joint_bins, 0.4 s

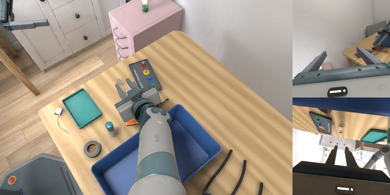R joints 100 27 -134 92 25 25 -126, 644 23 121, 5 87 -48, -100 2 -7, 32. L joints 5 14 43 138 -111 77 -33, 532 377 261, 93 -37 -7, -37 -91 -17, 128. Torso joints 693. Camera 514 -372 755, 24 43 -87, 85 -52 -2

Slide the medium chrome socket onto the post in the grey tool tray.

96 91 148 59 64 172 179 63 128 128 128 128 128 128 128 255 128
